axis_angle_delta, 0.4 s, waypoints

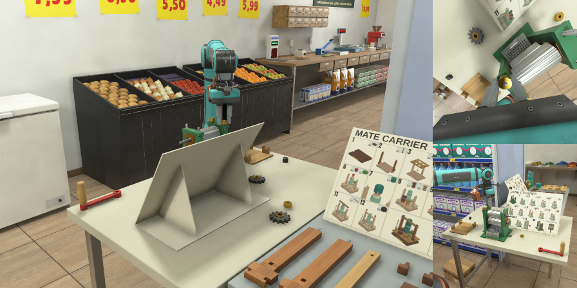R 651 -227 1034, 0 -1 -100, -12 -99 1, 27. Base. Camera 1889 -863 1401, -85 42 -31, 44 90 0

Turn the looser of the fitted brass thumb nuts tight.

position: -0.1 0.1 0.0; rotation: 0.45 0.00 -0.89 1.2; gripper: 4.2
base: 0.0 0.0 0.0
